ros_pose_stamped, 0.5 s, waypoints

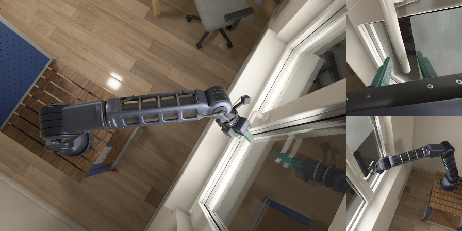R 876 356 1414, 70 -6 -71, 71 0 71, 50. Camera 679 166 2287, -8 14 -99, 85 52 1
pose: {position: {x: 0.8759, y: 0.3559, z: 1.4138}, orientation: {x: 0.663, y: 0.644, z: 0.249, w: 0.290}}
gripper: {position: 0.0502}

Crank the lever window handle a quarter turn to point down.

pose: {position: {x: 0.8802, y: 0.3566, z: 1.4074}, orientation: {x: 0.664, y: 0.642, z: 0.256, w: 0.286}}
gripper: {position: 0.0000}
